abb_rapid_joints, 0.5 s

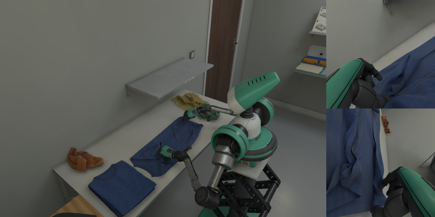R joints 31 43 -26 92 76 -36 -75, 624 -219 27, 66 -1 -75, 28 93 24, 26, tips 15 19 124, 15 75 125, 6 44 74, -10 40 66, -21 39 59. L joints -12 55 -12 131 -20 -44 73, 485 257 46, 57 0 -82, -82 -6 -56, 25, tips 15 -19 124, 15 -75 125, 6 -44 74, -10 -40 66, -21 -39 59. Torso joints 228. Base. Camera -305 1155 1170, 55 -64 -53, -77 -64 -2
T_ROB_R: MoveAbsJ [30.7,43.3,-26.2,91.8,75.7,-36.3,-75.5], vmax, fine, tool0;
T_ROB_R: g_MoveTo 25.7;
T_ROB_R: Set_thumb [14.8,18.6,124.2];
T_ROB_R: Set_index [15.0,74.7,125.5];
T_ROB_R: Set_middle [6.4,43.9,73.7];
T_ROB_R: Set_ring [-9.7,40.3,66.2];
T_ROB_R: Set_little [-21.5,39.3,59.3];
T_ROB_L: MoveAbsJ [-11.6,55.1,-11.7,131.3,-20.0,-43.9,72.7], vmax, fine, tool0;
T_ROB_L: g_MoveTo 24.8;
T_ROB_L: Set_thumb [15.3,-19.4,124.2];
T_ROB_L: Set_index [14.8,-74.8,125.2];
T_ROB_L: Set_middle [6.3,-43.7,73.9];
T_ROB_L: Set_ring [-10.1,-40.4,65.7];
T_ROB_L: Set_little [-21.1,-38.9,59.3];
Set_torso [228.1];
Set_base [0.0,0.0,0.0];

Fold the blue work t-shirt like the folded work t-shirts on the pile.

T_ROB_R: MoveAbsJ [36.2,45.5,-27.4,93.8,74.2,-47.6,-64.3], vmax, fine, tool0;
T_ROB_R: g_MoveTo 25.9;
T_ROB_R: Set_thumb [14.8,18.1,124.3];
T_ROB_R: Set_index [15.0,74.8,125.3];
T_ROB_R: Set_middle [6.4,44.0,73.8];
T_ROB_R: Set_ring [-9.7,40.3,66.4];
T_ROB_R: Set_little [-21.3,39.3,59.3];
T_ROB_L: MoveAbsJ [-2.4,67.4,-11.3,135.8,6.6,-53.0,64.2], vmax, fine, tool0;
T_ROB_L: g_MoveTo 24.6;
T_ROB_L: Set_thumb [15.2,-19.2,124.2];
T_ROB_L: Set_index [15.2,-75.2,125.0];
T_ROB_L: Set_middle [6.3,-43.8,73.3];
T_ROB_L: Set_ring [-10.1,-40.5,65.5];
T_ROB_L: Set_little [-21.0,-39.0,59.2];
Set_base [0.1,0.0,0.0];
